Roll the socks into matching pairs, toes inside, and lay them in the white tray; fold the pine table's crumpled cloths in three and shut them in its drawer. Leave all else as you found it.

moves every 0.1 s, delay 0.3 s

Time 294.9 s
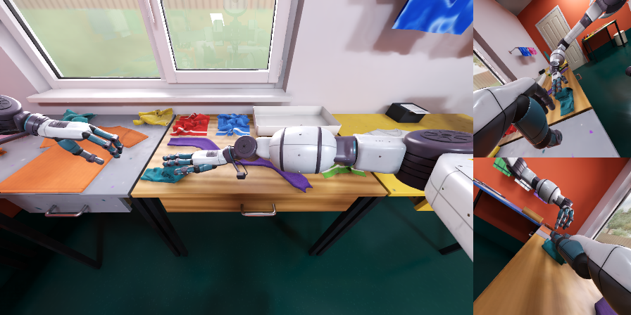C542 R454622356453588504412453507035t572628591i537677619m506689626e603559314 L384591356536593506409537484050t521477654i530407655m505407655e328545242 E500542

R481504501e483500508 L484502502500497500500
R481503501e483500507 L484501502500497500500
R482502501e485500506 L484501502500498500500
R484501502e485499506 L486501502500498501500
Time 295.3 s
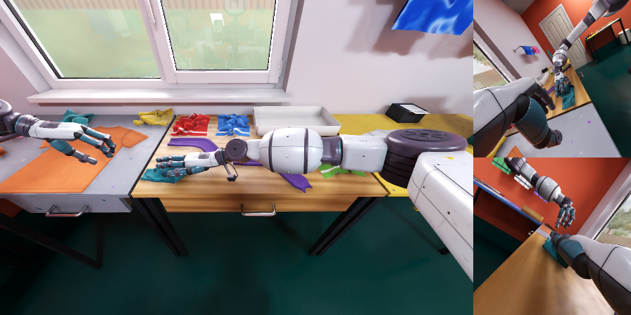C542 R446625357453588504412453507035t572628591i537677619m506689626e596560317 L377592357537593508410538480050t521477654i530407655m505407655e327545241 E500542

R485502501e486499506 L488502502500498501500
R488500501e489498504 L491501502500498500500
R491499501e492499503 L494500501
R496499501e496499501 L497500501
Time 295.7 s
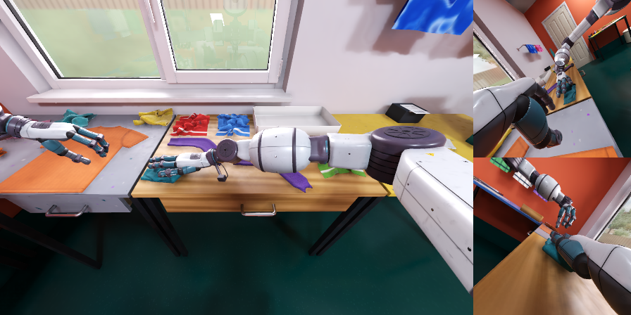C542 R439625358454588504412453507035t572628591i537677619m506689626e590560320 L370592358536593509410537477050t521477654i530407655m505407655e327545241 E500542

Re499500500 L499500500
hold
hold
hold
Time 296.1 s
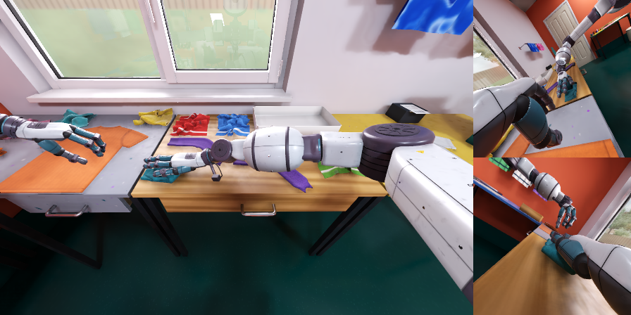C542 R436626358453588504412453507035t572628591i537677619m506689626e587560321 L368593359536593510411538476050t521477654i530407655m505407655e327545241 E500542

R500497500500500501500
R500493500
R500490500500500502500 L500500500
R500488500500500502500
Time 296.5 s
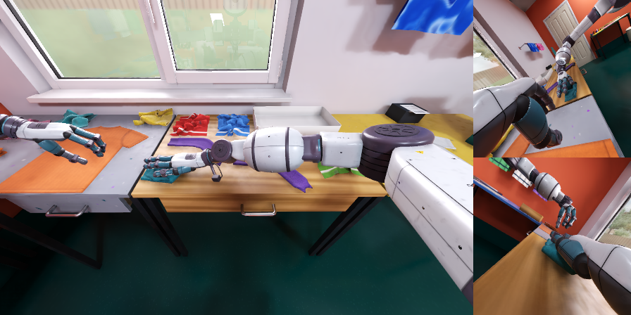C542 R436625358453588504412453507035t572628591i537677619m506689626e588560321 L368593359536593509411538476050t521477654i530407655m505407655e327545241 E500542

R502491500500500502500
R504492500500500502500e506502498
R512495500500500502500e514506494
R521496499500500503500e522510489
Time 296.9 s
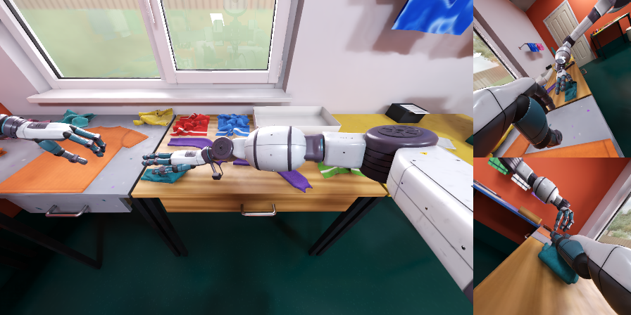C542 R436621358451587504413451507035t572628591i537677619m506689626e589560320 L368593359536593510411538476050t521477654i530407655m505407655e327545241 E500542

R534498498
R542499498500500502500
R547499498500500502500
R546500498e539514475
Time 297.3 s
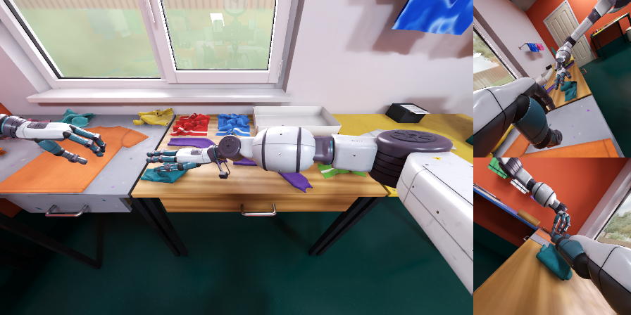C542 R444619358448585505415448507035t572628591i537677619m506689626e598563316 L368593359536593510411538476050t521477654i530407655m505407655e327545241 E500542

R539500498e531508479
R529500498499500501500e522505484
R516500499e511503491
hold
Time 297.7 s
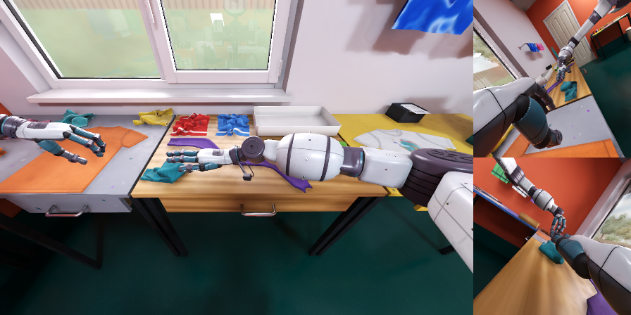C542 R462618357446584505416446507035t572628591i537677619m506689626e614568305 L368592359536593509411538476050t521477654i530407655m505407655e327545241 E500542

hold
hold
R496501501500499499500
R492502501
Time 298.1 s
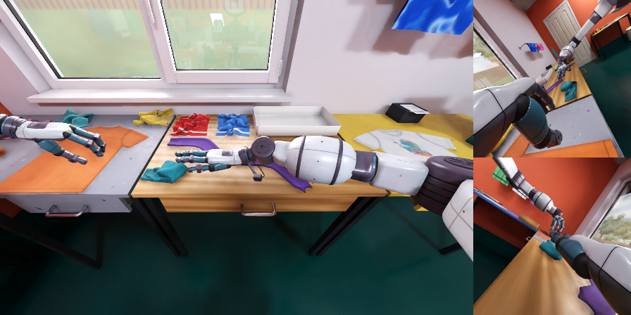C542 R466618356445584504417445507035t572628591i537677619m506689626e617569303 L368593359536593510411538476050t521477654i530407655m505407655e327545241 E500542

R486504501500498498500
R484506501500497498500
R482507501500497498500
R483509501500498499500
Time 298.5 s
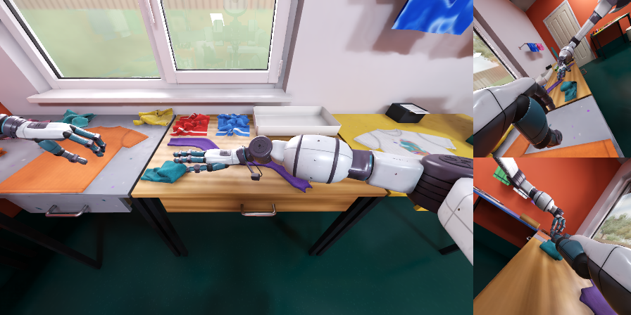C542 R463619357447584503416446506035t572628591i537677619m506689626e614569305 L368593359536593509410537476050t521477654i530407655m505407655e327545241 E500542

R485512500500498499500e485505507
R488515500500498499500e487508505
R488514500e488509503
R488513499e489509503
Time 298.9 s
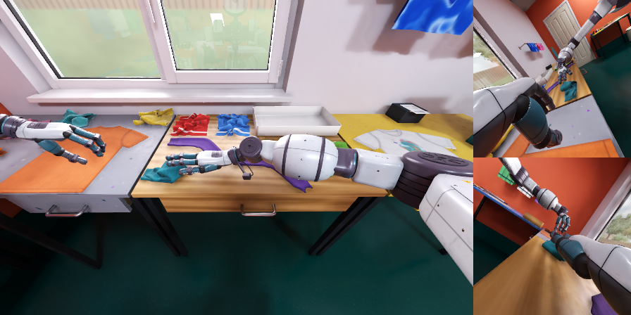C542 R456623357448586501414448503035t572628591i537677619m506689626e607571309 L368593359536593509410537476050t521477654i530407655m505407655e327545241 E500542

R486508500e488505504
R483505499e486503506
R481502500e485500507
R481502499e485499508
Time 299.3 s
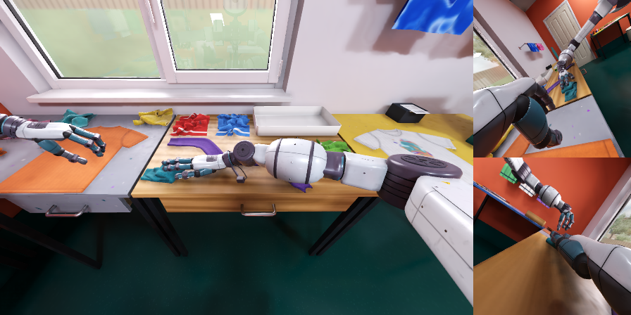C542 R451628357449586500414449502035t572628591i537677619m506689626e601575310 L368593359536593509410537476050t521477654i530407655m505407655e327545241 E500542

R481500499e485498508
R482500499e485497507
R482500500e484497507
R482500501e484498507
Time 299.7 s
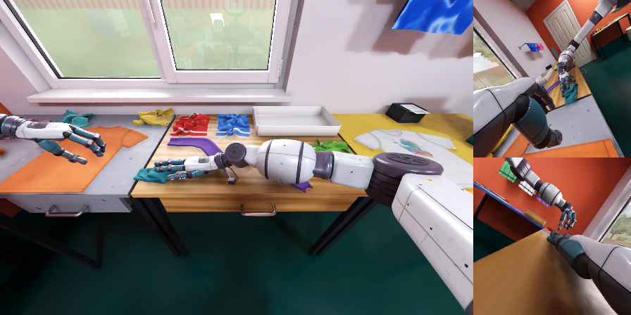C542 R443629356449586501414449502035t572628591i537677619m506690626e595575313 L368592359536593509410538476050t521477654i530407655m505407655e327545241 E500542

R481500500e484498507
R481500500e484497507
R483500499e485498506
R486501499i501500500e487498505
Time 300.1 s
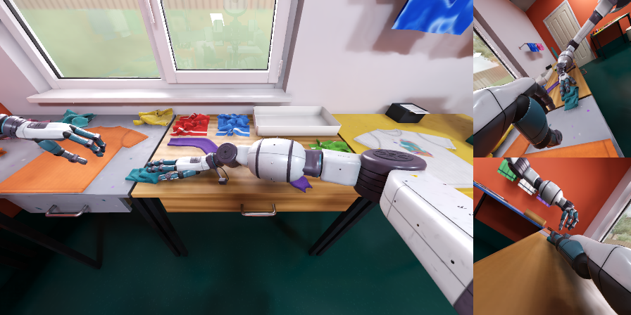C542 R436629357449586501414449502035t572628591i537677619m506690626e589574316 L368593359536593509410538476050t521477654i530407655m505407655e327545241 E500542

R488500500e489498504
R491500500e491499503
Ri500500501e496499501
Re498499501
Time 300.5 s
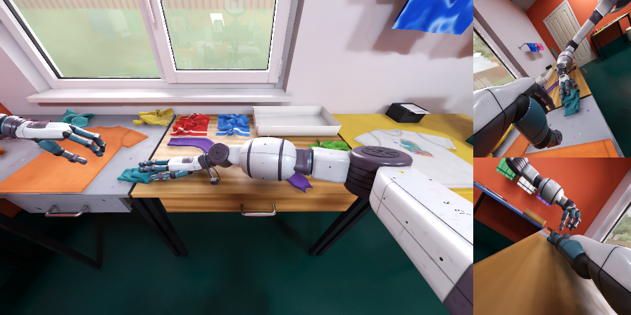C542 R429629356449586501414449502035t572628591i538677619m506690626e583574318 L368592359536593510410538476050t521477654i530407655m505407655e327545241 E500542

Re500499500
Re499499501
hold
R500501500500499500500
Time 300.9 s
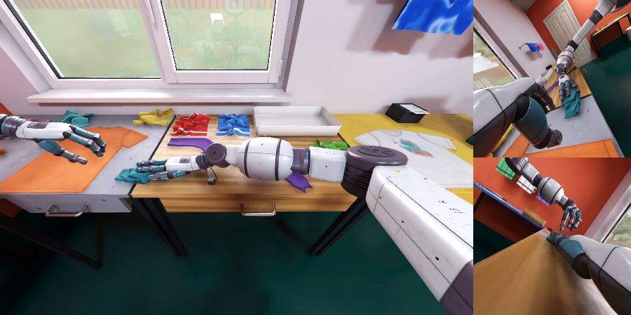C542 R428629356449586501414449502035t572628591i538678619m506690626e582574319 L368593359536593510411538476050t521477654i530407655m505407655e327545241 E500542

Ri499499500
R500500500500500500500
Ri500500498
Ri500500499
hold
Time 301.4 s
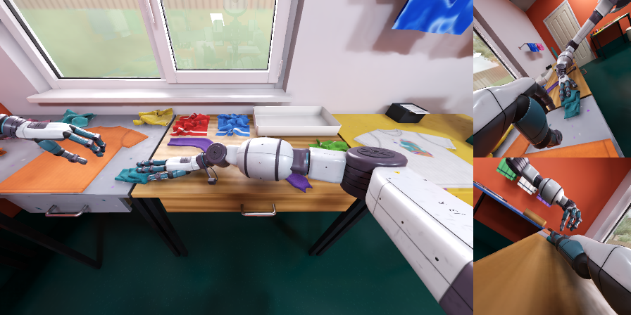C542 R428629356448586500414448501035t572628591i538677620m506690626e582574318 L368593359536593509411538476050t521477654i530407655m505407655e327545241 E500542

R500501501e499497501
R500502500
R499502500i500500501
R500502500
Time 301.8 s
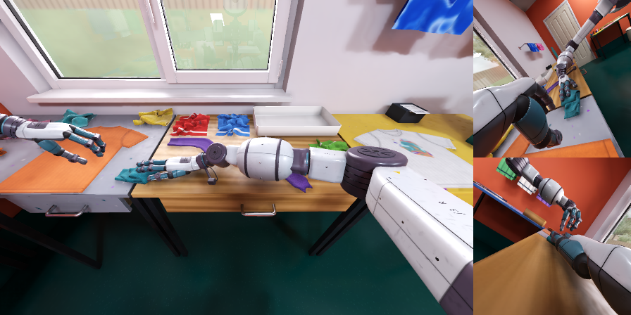C542 R428629356448586501414448501035t572628591i537677618m506690626e582574319 L368593359536593510411538476050t521477654i530407655m505407655e327545241 E500542

R500502501
hold
Ri500499502
hold
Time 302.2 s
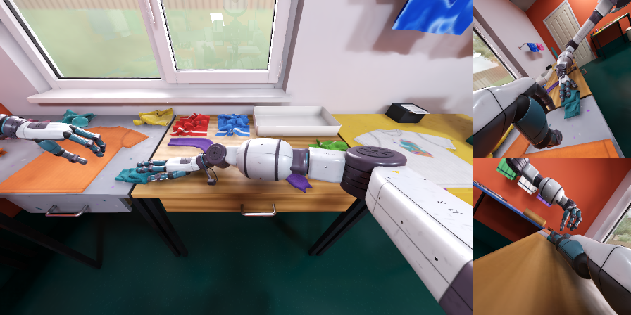C542 R428630357448586501414448501035t572628591i538678618m506690626e582574319 L368593359536593510411538476050t521477654i530407655m505407655e327545241 E500542

hold
hold
Ri500499500
hold
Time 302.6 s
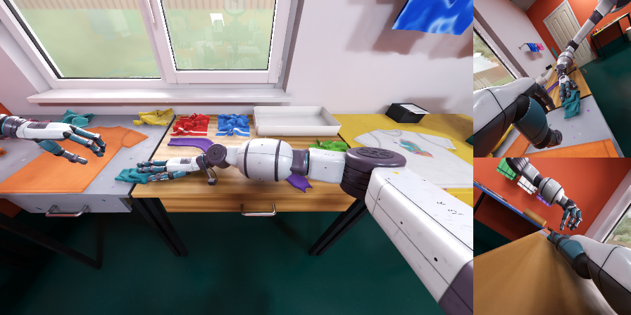C542 R428630357448586501414448501035t572628591i538678619m506690626e582575318 L368593359536593510411538476050t521477654i530407655m505407655e327545241 E500542

Ri500499500
Ri500499501
R500500500
hold
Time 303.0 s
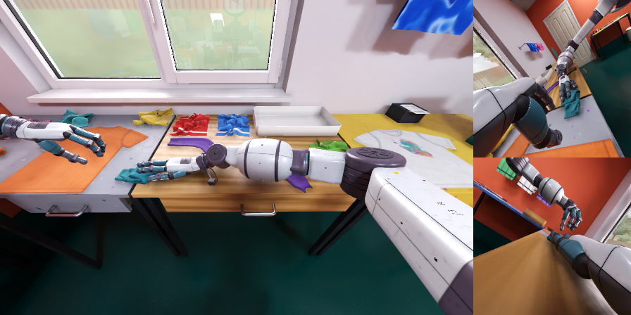C542 R428630357448586501414448501035t572628591i538677619m506690626e582575318 L368593359536593510411538476050t521477654i530407655m505407655e327545241 E500542

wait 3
R500501500500500499500
R501501500500500498500
R501500500500500497500
R503500500
R504501500500500498500
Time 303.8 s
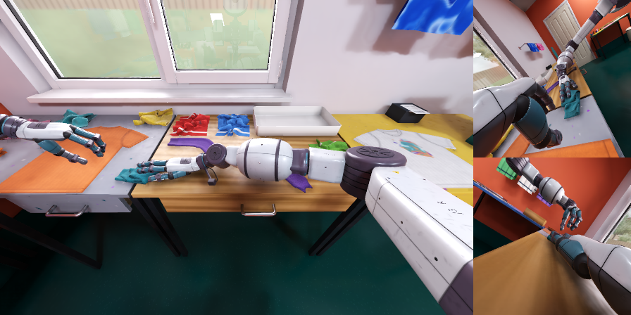C542 R428630357449586501414449501035t572628591i538677619m506690626e582574319 L368593359536593510411538476050t521477654i530407655m505407655e327545241 E500542

R507502500i500499502
R509500500
R512501500
R514501500
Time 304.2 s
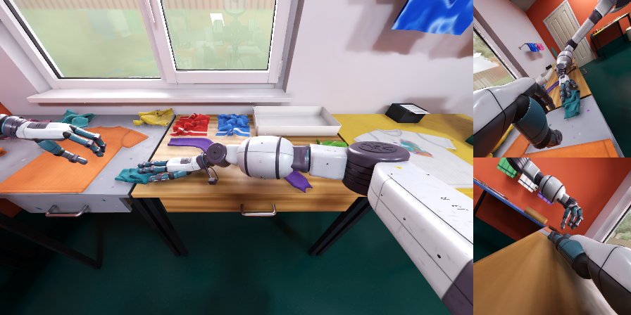C542 R430630357451587501413451501035t572628591i538678618m506690625e583571319 L368593359536593510411538476050t521477654i530407655m505407655e327545241 E500542

R517501500m500499501e515498496
R520501500e517498495
R523501501i500498502e519499493
R525501500e520501492
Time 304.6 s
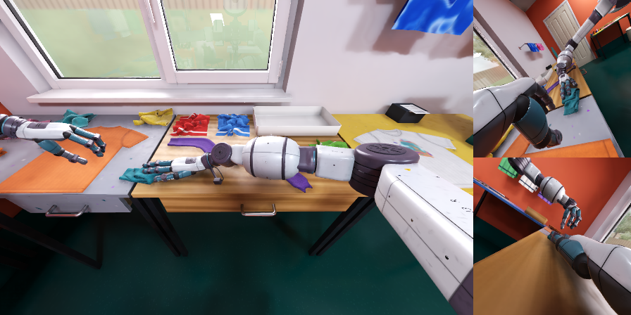C542 R436630356451587501413451501035t572628591i538678619m506690625e588571318 L368593359536593510411538476050t521477654i530407655m505407655e327545241 E500542

R528501500e523501490
R529501500e524501489
R532500500m500499501e525501488
R534501500e526501486
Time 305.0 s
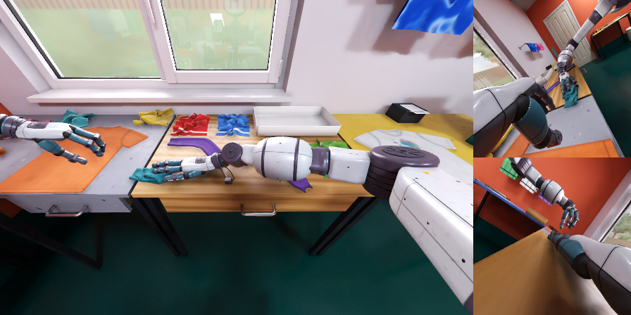C542 R446630356451587501413451501035t572628591i538678619m506690625e597572314 L368593359536593510411538476050t521477654i530407655m505407655e327545241 E500542

R533501500e525501486
R531501500e522501487
R525502500
R519501500
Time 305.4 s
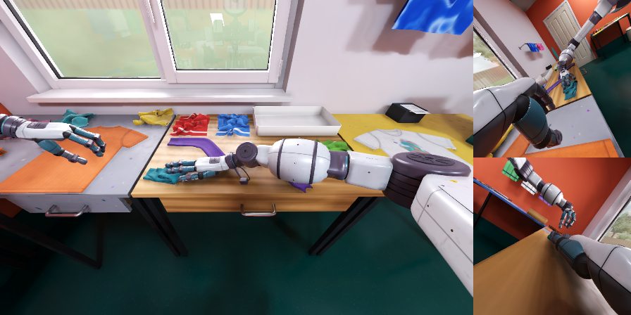C542 R459630356451587501413451501035t572628591i538677619m506689626e607572308 L368593359536593510411538476050t521477654i530407655m505407655e327545241 E500542

R510501500m499499501
Ri500498502
hold
hold
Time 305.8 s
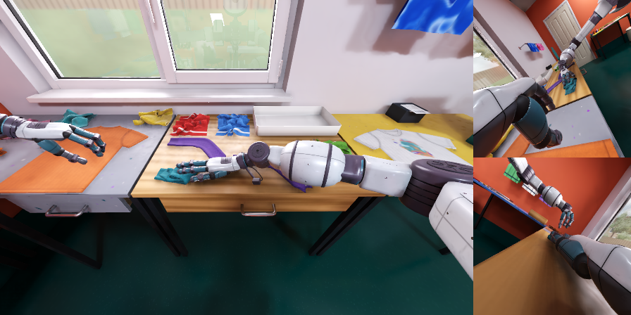C542 R468630356451587501413451501035t572628591i538677619m506689626e613573304 L368592359536593510411538476050t521477654i530407655m505407655e327545241 E500542

hold
R501497500m500500501
R501492500i501498502
R501485500
R501479500e504482503
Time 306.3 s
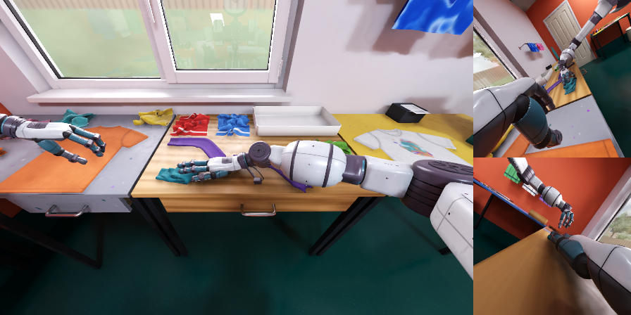C542 R468630356451587500413451501035t572628591i537677619m506689626e613573304 L368592359536593510411538476050t521477654i530407655m505407655e327545241 E500542

R501472499500501499500i500501499m500500499e506473504
R500466497500503499500
R499463493500507497500e509457505
R498462490500511496500i499501499e507444506
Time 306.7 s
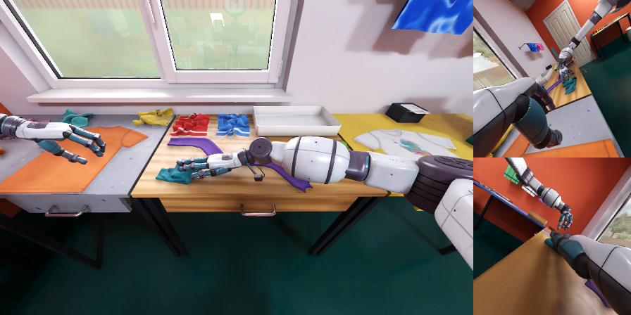C542 R468623356451587501413451502034t572628591i538675621m506689627e615566305 L368593359536593509411538476050t521477654i530407655m505407655e327545241 E500542

R497469490500510496500e504445505
R498478492499507497500e500454504
R498487494499505498500e496459504
R498488495499505498500e493454504
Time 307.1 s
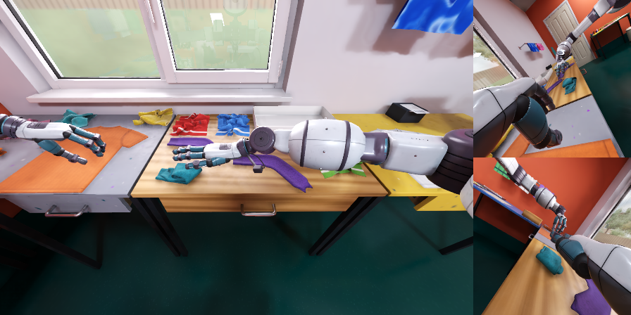C542 R468608353456590506411455512034t572628591i538677620m506689626e618545307 L368593359536593509411538476050t521477654i530407655m505407655e327545241 E500542

R497487495500506498500e488443504
R497486492499505498500e486446503
R498484491499505497500e499484498
R499484493499507497500e512520495
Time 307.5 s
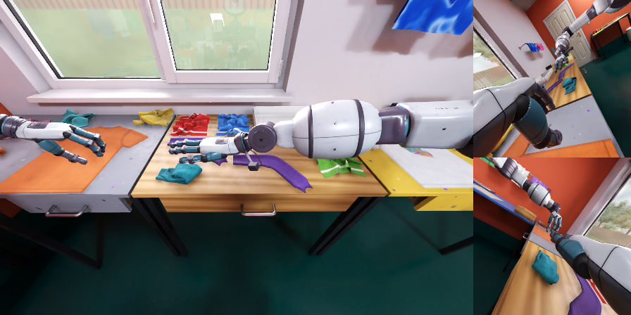C542 R468602351459591509411459520035t572628591i537677619m506689626e615525309 L368593359536593509411538476050t521477654i530407655m505407655e327545241 E500542

R502489497499507498500e511526496
hold
hold
hold
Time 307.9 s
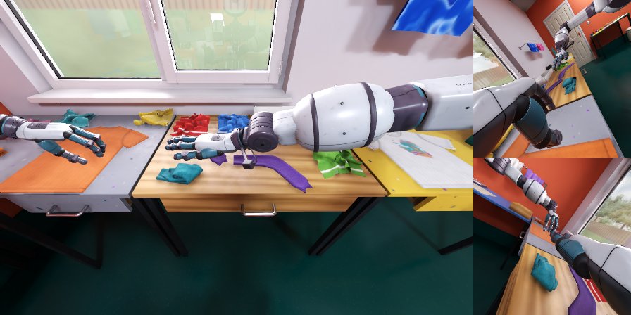C542 R467596348464593511412462529035t572628591i537677619m506689625e617526308 L368593359536593510411538476050t521477654i530407655m505407655e327545241 E500542

hold
Rt506497502i500498503m500499501
Rt524474516i497487514m500491509
Rt525439539i495471526m500476520
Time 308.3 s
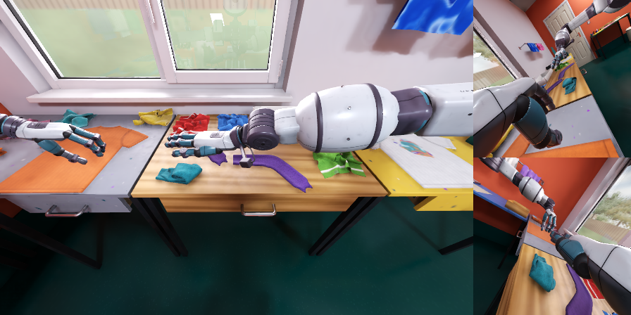C542 R467595348464593512412463530035t572628591i537677619m506689625e617526307 L368593359536593510411538476050t521477654i530407655m505407655e327545241 E500542

Rt496406554i494462527m500453525
Rt442391547i496473517m500460517
Rt427415524i497480510m500471509
Rm500485503
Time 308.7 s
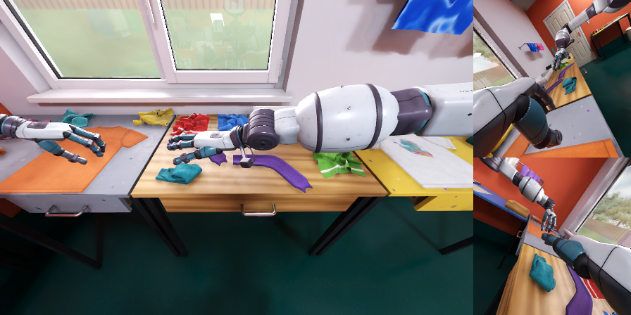C542 R467595348464593512412463530055t598590617i534658639m506672641e617526307 L368593359536593509411538476050t521477654i530407655m505407655e327545241 E500542

Rt477480496
Rt491493497
Rt496497499
hold
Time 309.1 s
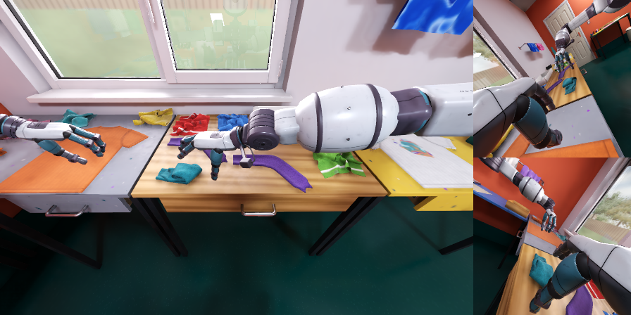C542 R467595348464593512412462530119t527491653i530630653m506633655e617526307 L368593359536593509411538476050t521477654i530407655m505407655e327545241 E500542

hold
hold
hold
R498500501500501499500t500501500i500495501m500498499
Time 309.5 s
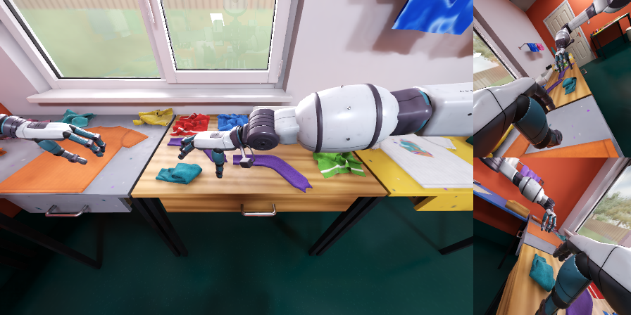C542 R467595348464593512412462530119t521486652i530630653m506631655e617526307 L368593359536593509411538476050t521477654i530407655m505407655e327545241 E500542

R497500501499501498500t500504501i500491501m500495499
R495500501499501496500t500507501i500489501m500492500
R494499501499501495500t500510501i500490500m500491500
R493500501498501494500t500511501i500490500m500490501
R493500502498501494500t500511500i500490500m500489500
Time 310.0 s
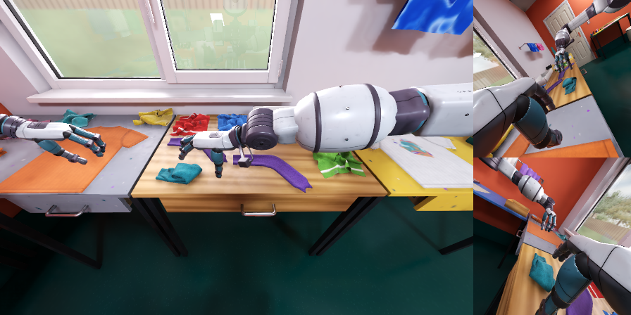C542 R467595348466593511412464531116t522488652i530622654m506627654e615525309 L368593359536593509410538476050t521477654i530407655m505407655e327545241 E500542

R493499502498501494500t500511500i500490500m500489500
R494500502498501494500t500511500i500489500m500489500e485483506
R494500502498501495500t500511500i500489500m500489500
R494500501499500496500t500511500i500489500m500489500
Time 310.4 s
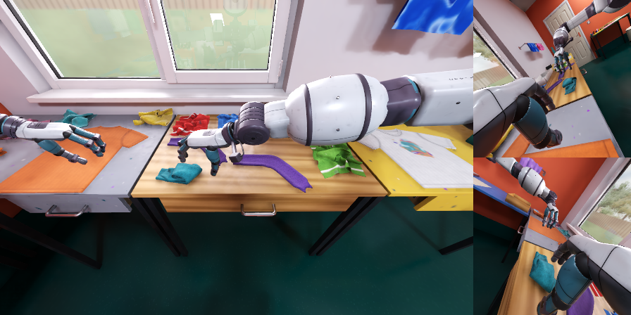C542 R464595349474596509410473533089t522502653i530609655m506614654e609520312 L368593359536593509410538476050t521477654i530407655m505407655e327545241 E500542

R496501501499500496500t500510500i500489500m500489500
R497501502499501497500t500510500i500489500m500489500
R497501501499500498500t500509500i500495500m500489500
R498502500499500498500t500509500i500496500m500495500
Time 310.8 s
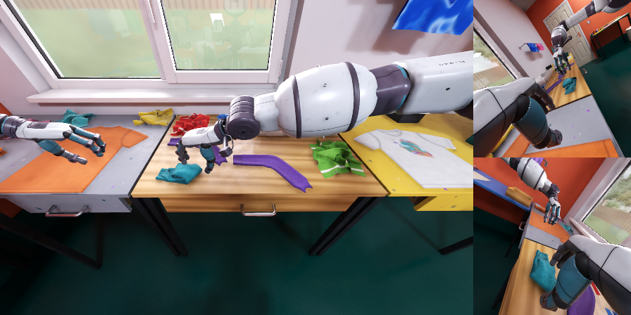C542 R462596349481598507408479534065t522514653i529597655m506602654e605516314 L368593359536593509410538476050t521477654i530407655m505407655e327545241 E500542

R498503501t500503500m500495500
R498505501500500499500t500503500
R498506501500500499500t500502500i500498500m500498500
R499506500500500499500t501512498i500492499m500496499
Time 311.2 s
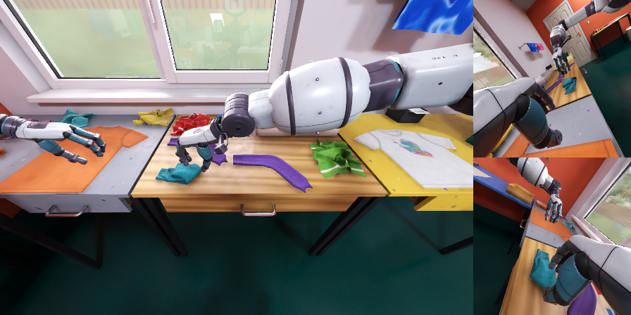C542 R461596350485599506408484535041t522527653i529587655m506589654e601514315 L368593359536593509410538476050t521477654i530407655m505407655e327545241 E500542

R499507500500500499500t500502500i500501500m499500500
R499508501
R499508501
R499507500
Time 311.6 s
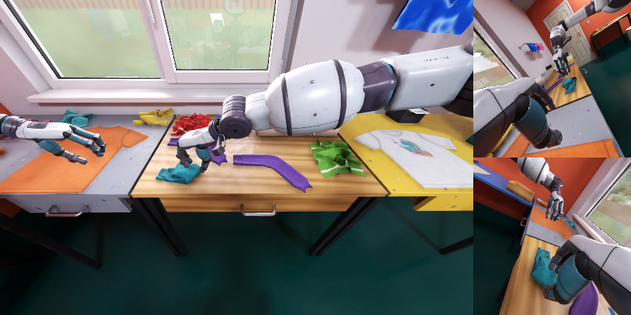C542 R461599350486599505408485535030t522533653i529582654m506585654e600516316 L368593359536593509411538476050t521477654i530407655m505407655e327545241 E500542

R499508500
R499509500e495500502
R499509500499500500500e495500502
R499509500e497505502
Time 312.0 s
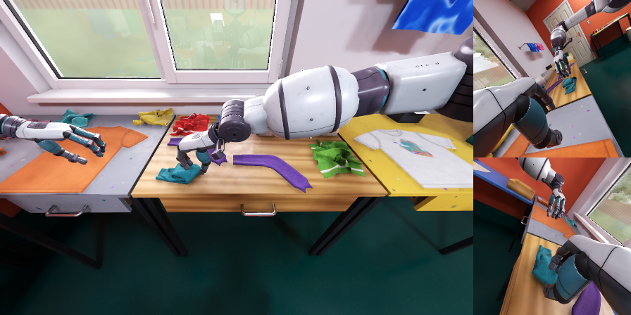C542 R460602350486599505408485535036t522530653i529587655m505586654e599518317 L368593359536593509411538476050t521477654i530407655m505407655e327545241 E500542

R500510500
R500510500
R500506501
R500504500
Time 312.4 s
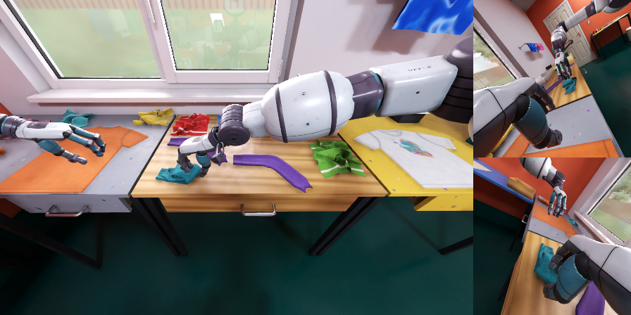C542 R460606350486599504408486535036t522530653i529587655m505586654e598519317 L368593359536593510411538476050t521477654i530407655m505407655e327545241 E500542

R500503500
Ri501499500
hold
Rm501500500
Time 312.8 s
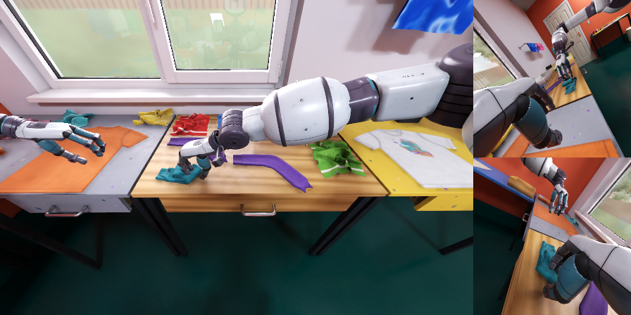C542 R460608350486599505408486535036t522530653i529586655m505586654e598521318 L368592359536593510411538476050t521477654i530407655m505407655e327545241 E500542

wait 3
Ri499500500
Rt500502500i499499500m500499500
R499500500501500501500t500505500i500495500m500495500
R498500501502500503500t500505500i500495500
R497501501502500505500t500505500i500495500m500495500
R498501501502500505500t500504500i500495500m500495500
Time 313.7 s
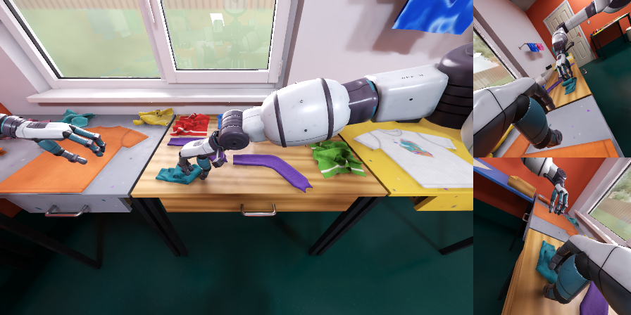C542 R460608350486599505408485535034t522531653i530585655m506586654e598521318 L368592359536593510411538476050t521477654i530407655m505407655e327545241 E500542

R498501501501500504500t500504500i500495500m500495500
R497501501501500504500t500504500i500495500m500495500
R497501501501500504500t499505500i500495500m500495500
R498501501501500503500t499505500i500495500m499495500
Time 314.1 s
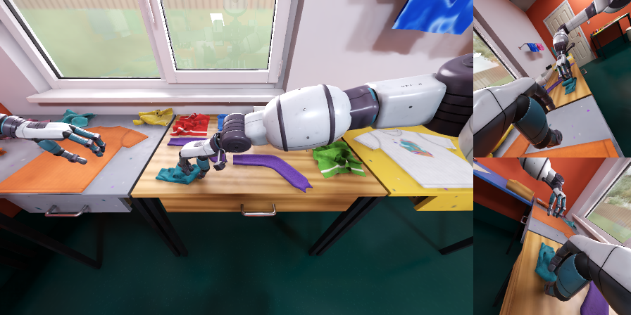C542 R458608351480598508409479535021t522537653i530579655m506579654e601526317 L368592359536593509411538476050t521477654i530407655m505407655e327545241 E500542

R499500501501500502500t500505500i500495500m499495500
R499500501501500502500t500505500i500494500m500495500
Rt500505500i500494500m500495500
Rt500505500i500494500m500495500
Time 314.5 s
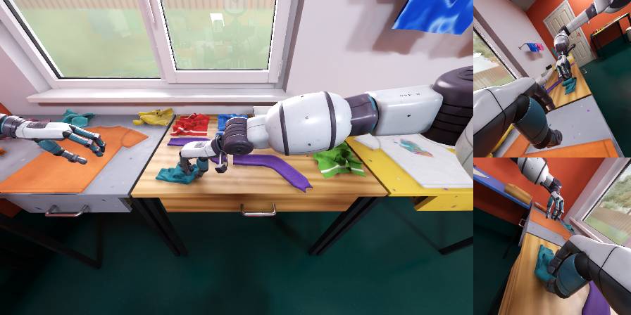C542 R457608351475597509410474534010t521542653i530573655m506573654e602530317 L368592359536593510411538476050t521477654i530407655m505407655e327545241 E500542

Rt500506500i500493500m500495500
Rt500506500i500493499m500494500
Rt500508499m500494499
Rt501508498i500494498m500497499
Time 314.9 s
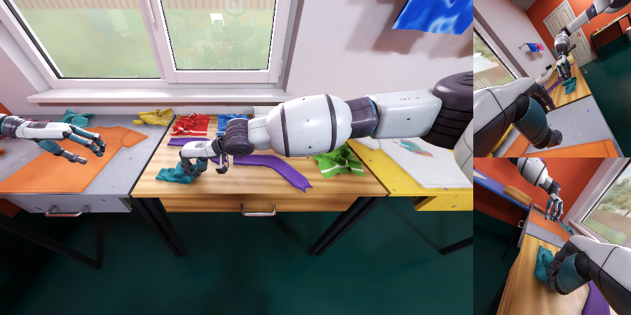C542 R457608352474596509410472534000t521547654i530567656m505567655e603532316 L368592359536593510411538476050t521477654i530407655m505407655e327545241 E500542

Rt501514495i499490496m501495497
Rt502520493i499486495m501494496
Rm501493497
Rt502520494
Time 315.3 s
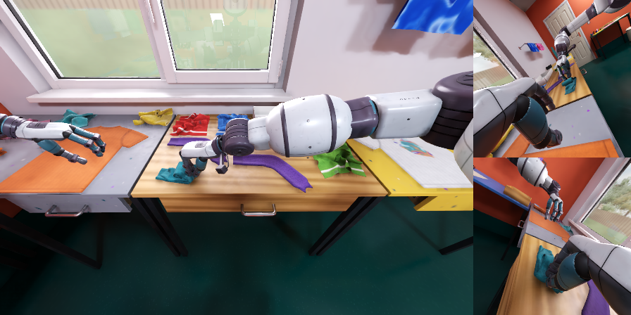C542 R457608352474596509410472534000t521548655i530565656m505565656e603532316 L368592359536593510411538476050t521477654i530407655m505407655e327545241 E500542

hold
hold
R500501500t502520493
hold
R499499500500500498500
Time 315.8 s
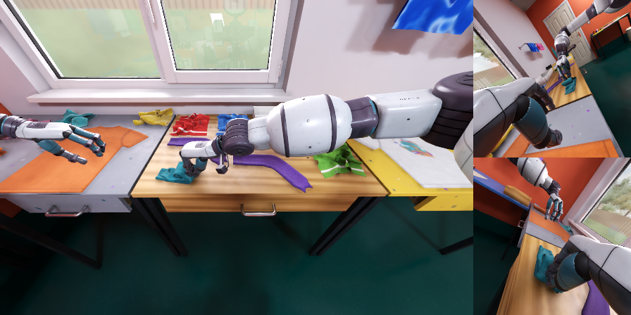C542 R457608352474596509410472534000t521548655i530564655m506564655e603532316 L368592359536593510411538476050t521477654i530407655m505407655e327545241 E500542

R498496500499499496500e487479504
R495491501497498492500
R493486502496498489500
R491484502495497486500
R491483501495496485500
